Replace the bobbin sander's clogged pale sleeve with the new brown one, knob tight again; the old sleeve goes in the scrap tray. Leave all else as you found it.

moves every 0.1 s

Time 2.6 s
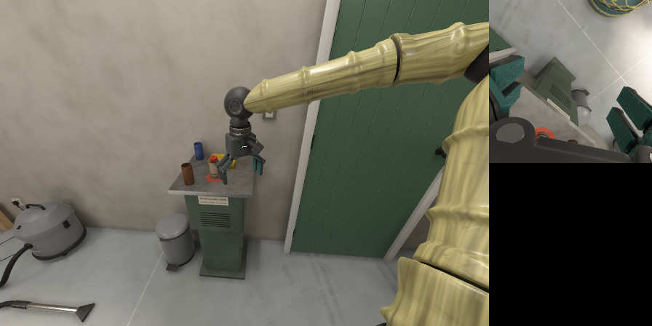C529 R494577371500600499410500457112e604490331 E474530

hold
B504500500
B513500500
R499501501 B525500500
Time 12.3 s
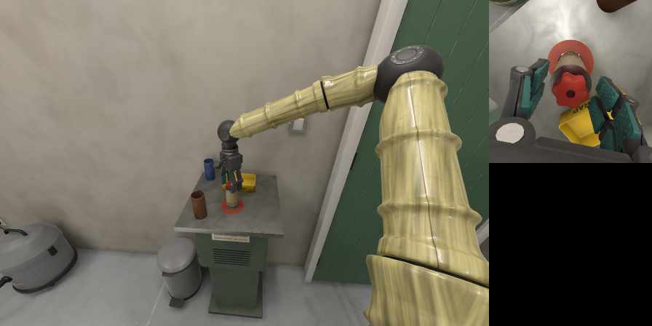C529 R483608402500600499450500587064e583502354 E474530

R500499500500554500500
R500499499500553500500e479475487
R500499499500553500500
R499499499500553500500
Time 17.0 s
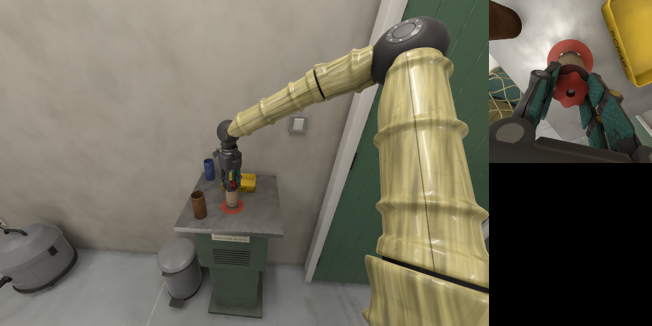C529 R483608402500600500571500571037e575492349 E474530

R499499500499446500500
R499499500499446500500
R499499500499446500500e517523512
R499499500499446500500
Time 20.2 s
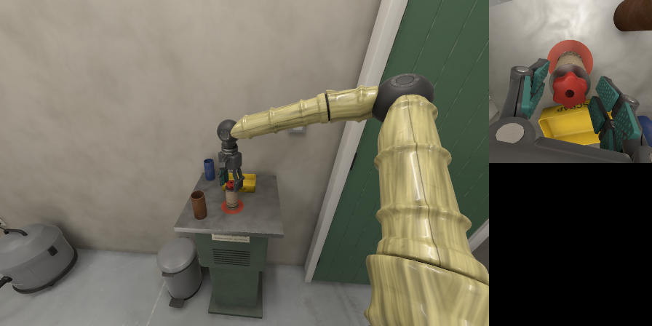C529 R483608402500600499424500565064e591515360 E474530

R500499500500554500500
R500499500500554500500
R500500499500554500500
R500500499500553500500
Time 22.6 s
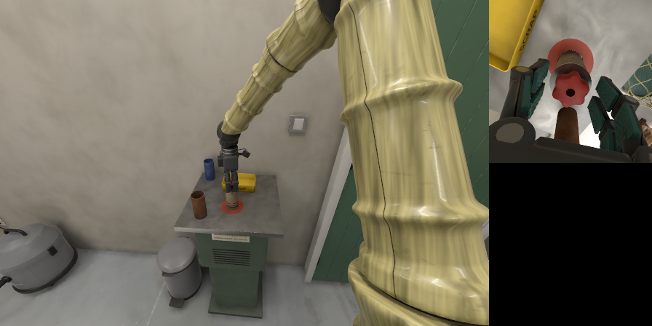C529 R483607402500600499516499401064e536470329 E474530

R500499500500500500460
R500500500500500500460
R500500500500499500460
R500500500500498500490
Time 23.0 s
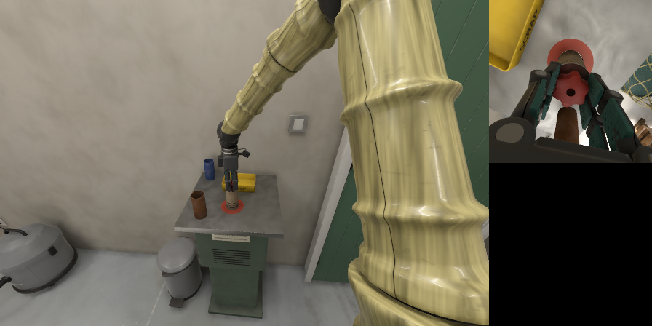C529 R483607402500600499516499401037e537470329 E474530

R500500499500482500490
R500500499500461500490
R500500500500449500500
R500500500500446500500e540517520
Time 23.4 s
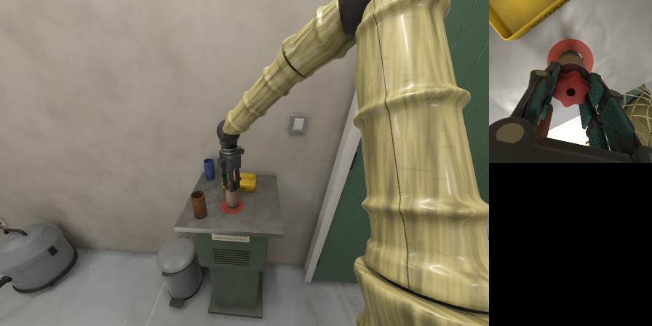C529 R483607402500600499567499426037e547474334 E474530

R499500500500445500500
R499500500500446501500
R499500500500445501500e536523520
R499500500500445501500
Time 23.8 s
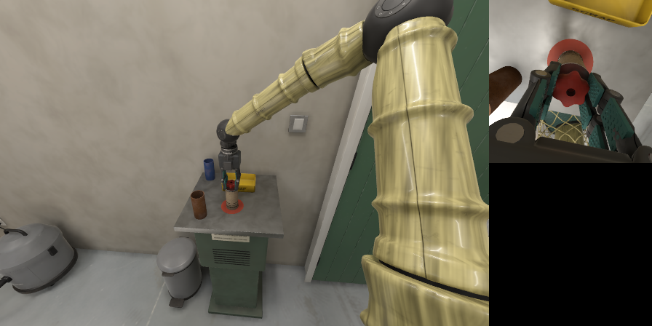C529 R483607402500600500600500498037e563482342 E474530

R499500501499446501500
R499500501499446501500
R498500501500445501500e526526516
R498500500500445501500
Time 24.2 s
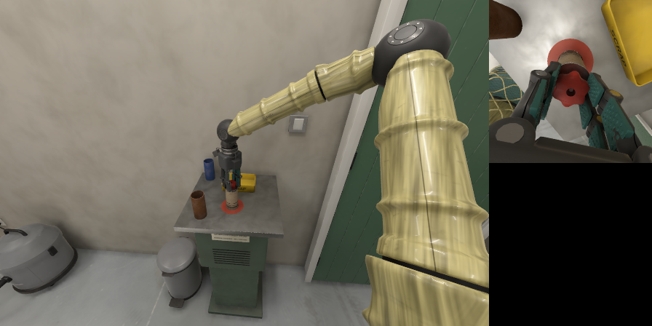C529 R483607402500600500571500571037e576493349 E474530

R498500500500446500500
R498500500499446500500
R498500500499446500500
R498500500499445500500e514522511
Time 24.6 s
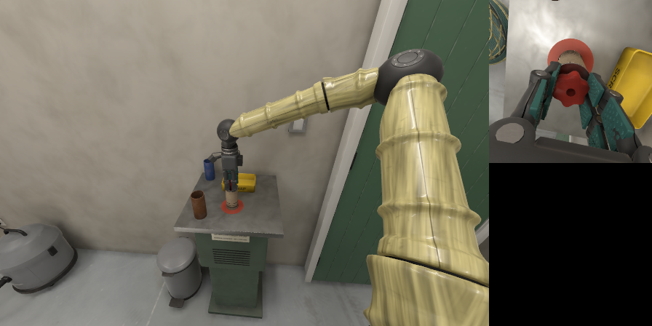C529 R484607402500600500499500600037e584503355 E474530

R498500500499445500500
R498500499499446500500
R498500499499446500500
R498500499499445500500
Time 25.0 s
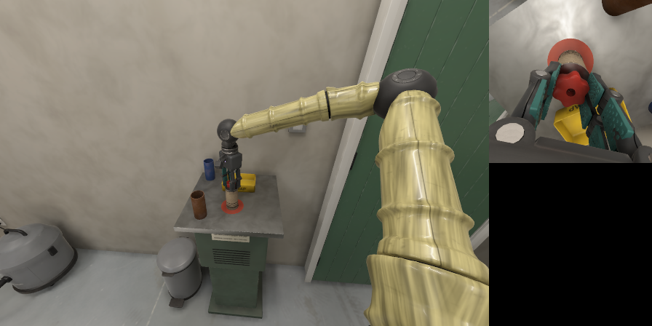C529 R484607402500600500427500569037e589512358 E474530

R498500499499445500500
R498500499499445500500
R498500499499446500500
R498500498500446500500
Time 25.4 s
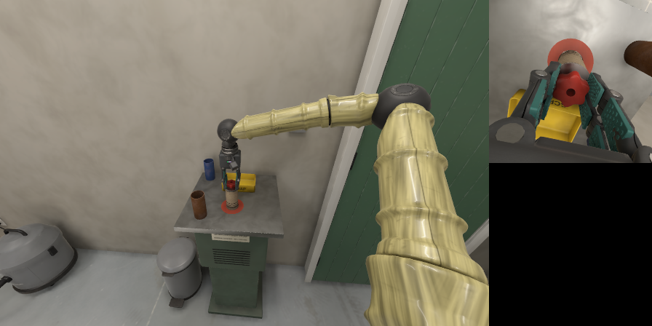C529 R483607402500600500400500495037e593520361 E474530

R499500498500446500500
R499500498500447499500
R499500498500464499500
R499500499500485499500
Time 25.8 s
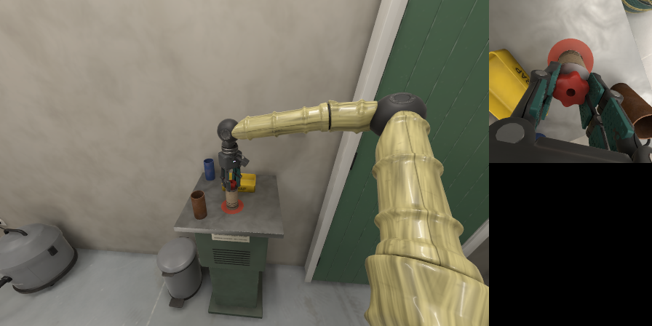C529 R483607402499600500422499438037e595525363 E474530

hold
hold
R500500499500500499527
hold
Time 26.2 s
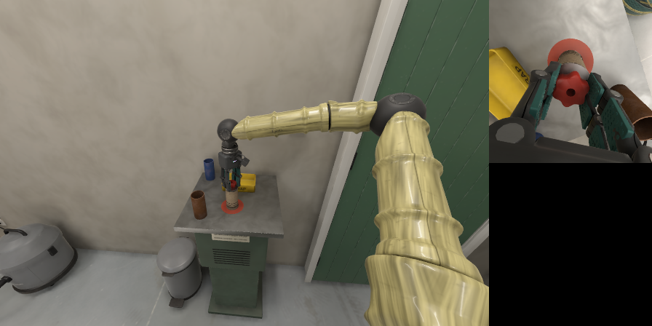C529 R483607402500600500422499437042e595526363 E474530

hold
R499499499500500500500
R499499499500501500500
R500500499500518500500
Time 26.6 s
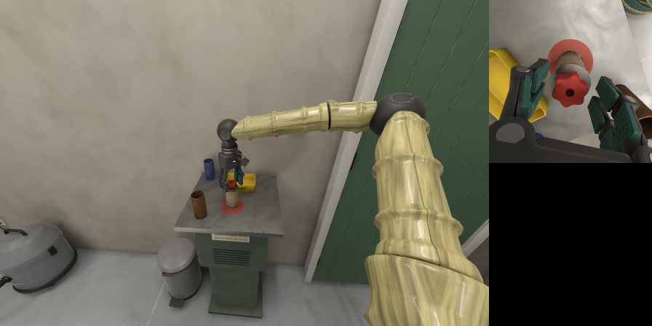C529 R483607402500600500420500440064e595525363 E474530

R500500500500539500500
R499499500500551500500e494484495
R499499500500554500500
R499499499500554500500
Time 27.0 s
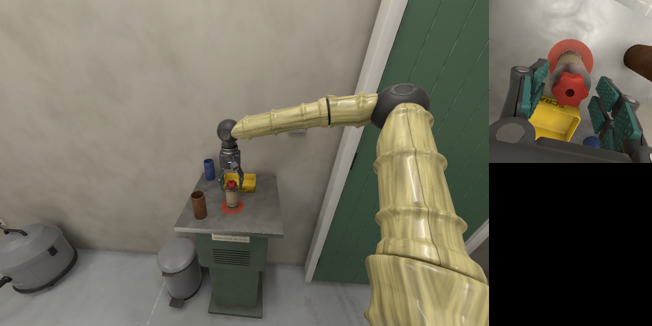C529 R483607402500600499401500510064e593520362 E474530

R499500499500554500500
R500500500500554500500
R500499500500554500500
R500499499500554500500e490480492
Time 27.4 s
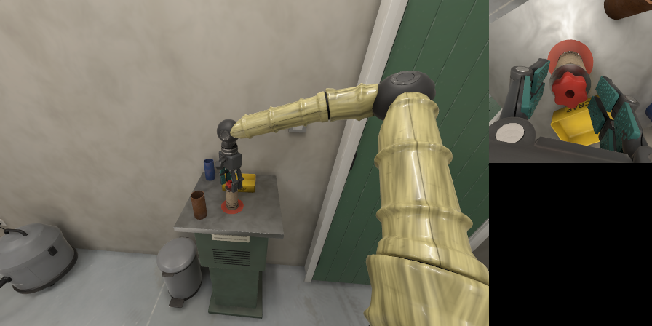C529 R483607402500600499439500579064e590513359 E474530

R499499499500553500500
R499499499500553500500
R499499500500554500500
R500500500500554500500e485477489
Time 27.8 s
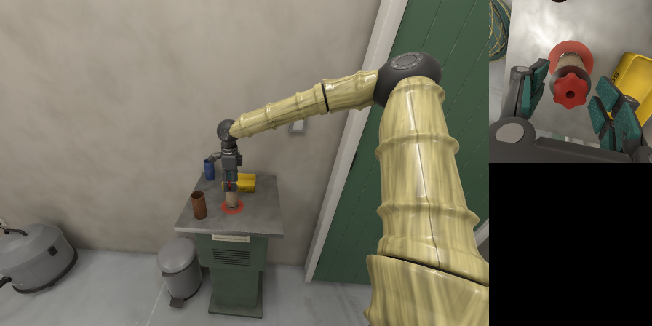C529 R483607402500600499514501599064e585505355 E474530

R500500500500553500500
R499499499500554500500
R499499499500554500500
R500499500500554500500e477474485
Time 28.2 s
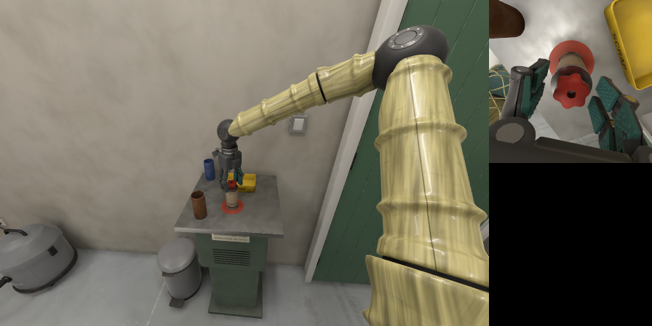C529 R483607402499600499581501558064e577495350 E474530

R500500500500553499500
R499499499500554499500
R500499499500553500500
R500499500500553500500e468476481
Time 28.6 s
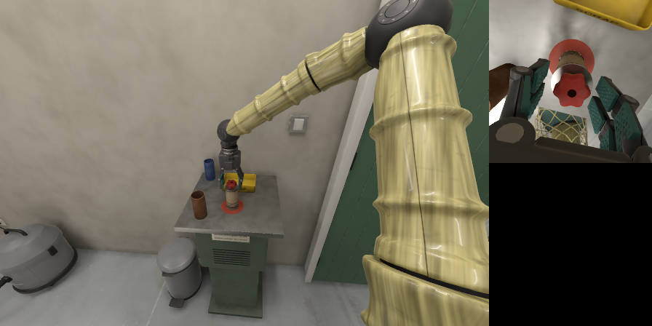C529 R483607402499600499598500482064e566484344 E474530

R500500500500554500500
R499499499500554499500
R499499499500554499500
R500499500500554499500e458482479
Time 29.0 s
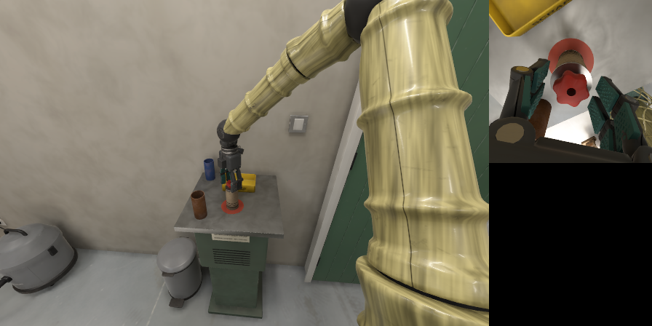C529 R483607402500600499555499416064e550475335 E474530

R500500500500551500500
R499499500501535500500
R500499500500514500500
hold
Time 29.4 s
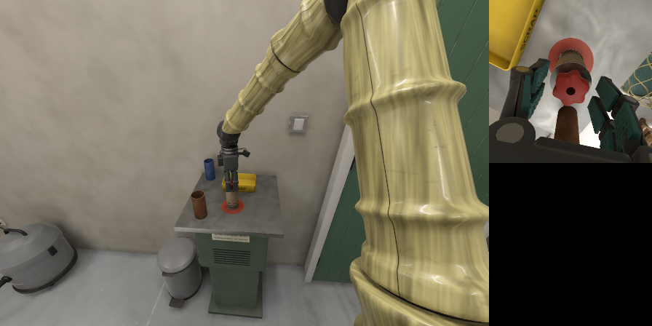C529 R483607402499600499515499401064e539471330 E474530

R501501500500500500500
hold
R499499499500499499460
R499499499500499500460
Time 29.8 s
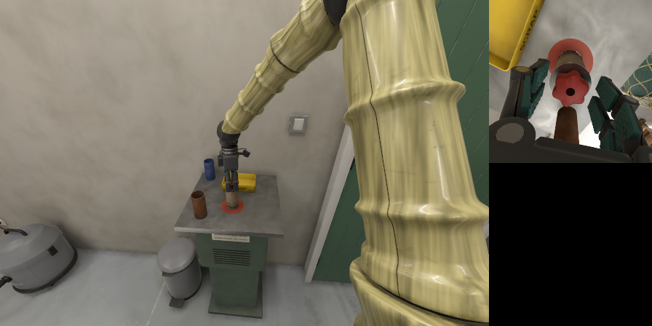C529 R483607402500600499516499401064e539471330 E474530

R500500500500500500460
R500500500
hold
R499500500500500500460
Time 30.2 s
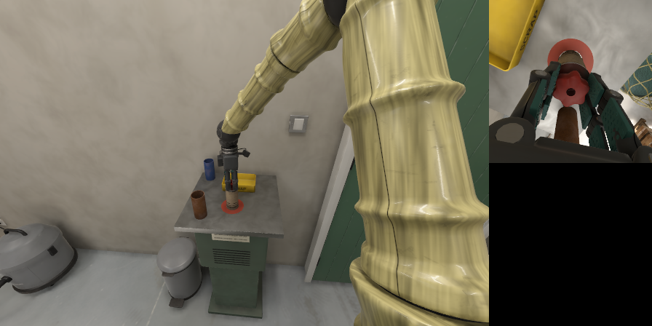C529 R483607402500600499516499401037e539471330 E474530

R500500500500500500490
R500500500500500500490
R500500500500499500490
R500500499500482500500
R500500499500460500500e529509514
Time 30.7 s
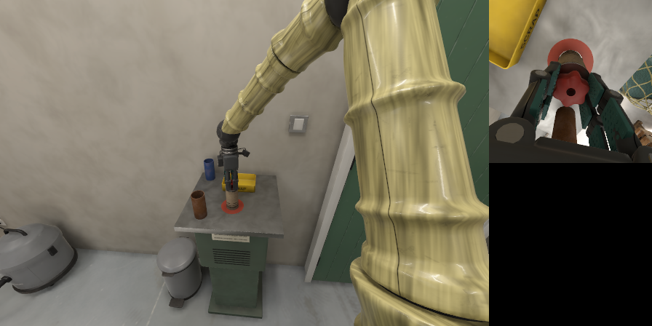C529 R483607402500600499526499403037e542471331 E474530

R500500500500449500500
R500500500500446500500
R500500500500446501500
R500499500500445501500e538522520
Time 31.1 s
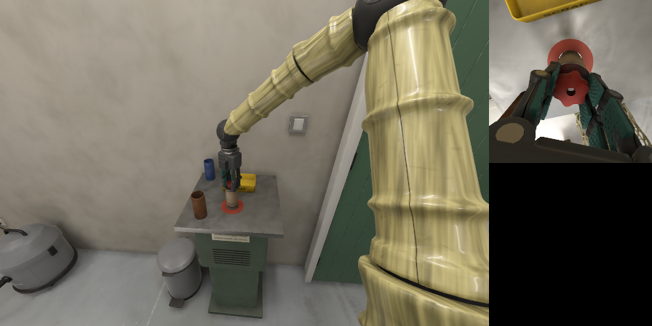C529 R483607402500600500586499449037e558478339 E474530

R499499501500445501500
R499499501499447501500
R499499501499446501500
R498499501500446500500e527526516
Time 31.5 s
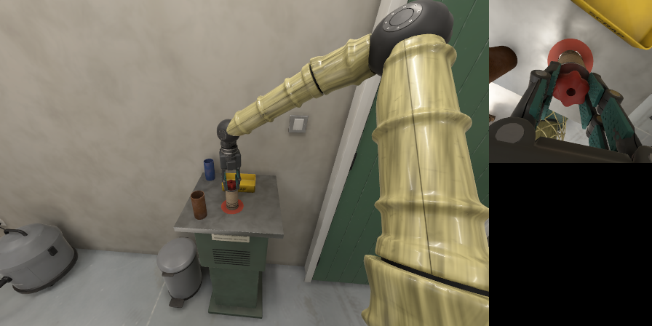C529 R483607402500600500596500527037e572489347 E474530

R498499501500446500500
R498499501499446500500
R498499501499446501500e519524514
R498498500499446501500
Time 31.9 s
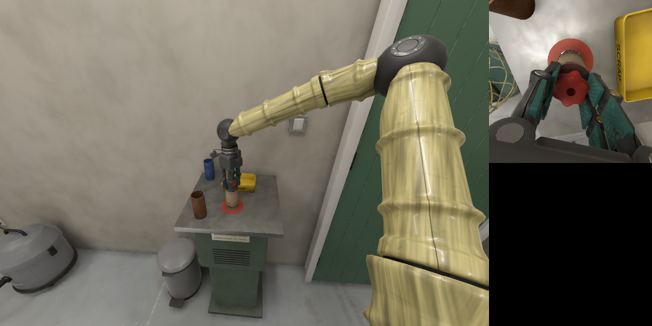C529 R483607402500600500547500588037e581499352 E474530

R497498500500446501500
R497498500499446501500
R497498500499445500500
R497498499499446500500
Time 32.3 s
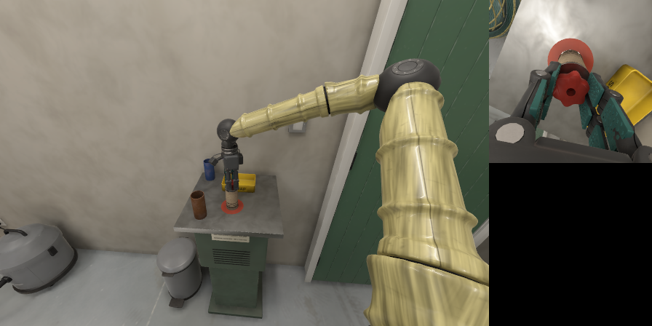C529 R484607402500600500469500595037e587509357 E474530

R497498499499446500500
R497498499499446500500
R498498499499446500500
R498497498499445500500
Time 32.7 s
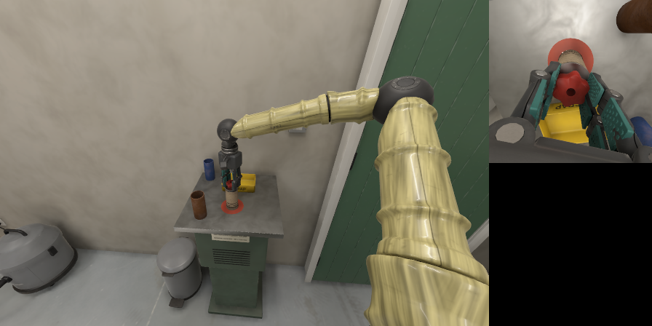C529 R484607402500600500410500544037e592517360 E474530

R498497498499445500500
R498497498499445500500
R498497498499446500500
R499497498500448499500
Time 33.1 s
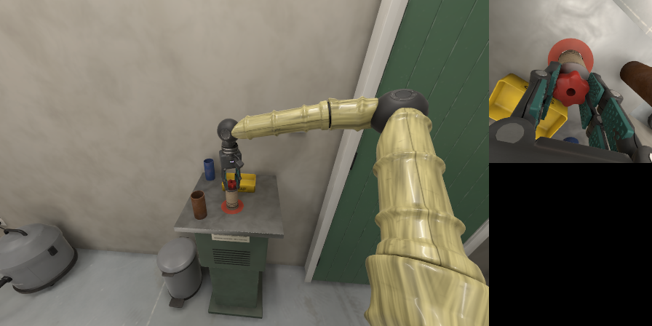C529 R483607402499600500406499465037e595524363 E474530

R499497498500464499500
R499497498500485499500
hold
hold
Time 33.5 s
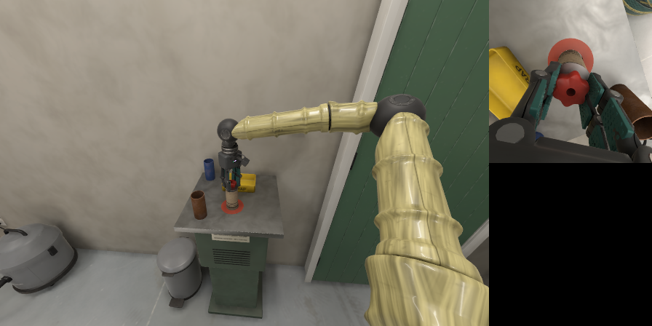C529 R483607402499600500423499437037e595526363 E474530

R500497498500500499527
hold
hold
R499500500
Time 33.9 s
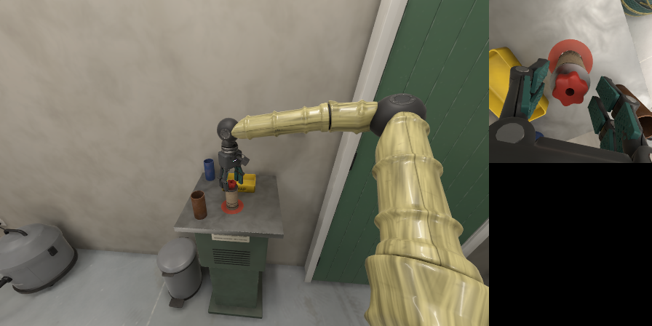C529 R483606402500600500423500437064e595526364 E474530

R499500500500502500500
R499500500500518500500
R500500499500539500500
R499500499500551500500e495484494
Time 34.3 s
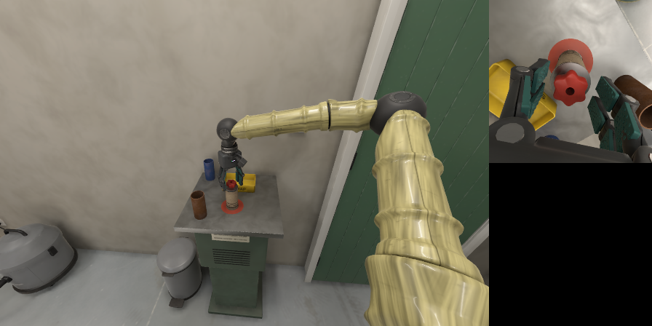C529 R483606402500600500408500461064e594524363 E474530

R500500499500554500500
R500499500500554500500
R500500500500554500500
R499500500500554500500
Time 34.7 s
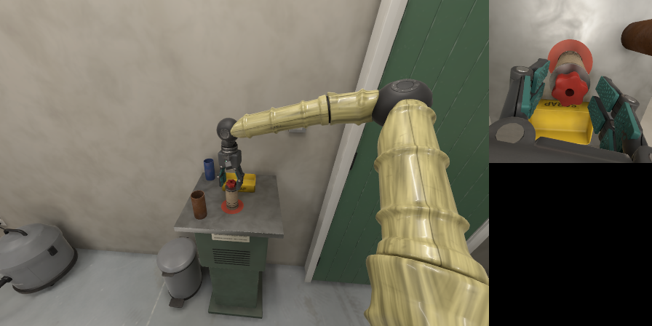C529 R483606402500600500408500540064e592517360 E474530

R499499499500554500500
R499499499500553500500
R500500500500553500500
R500500500500554500500e489479491
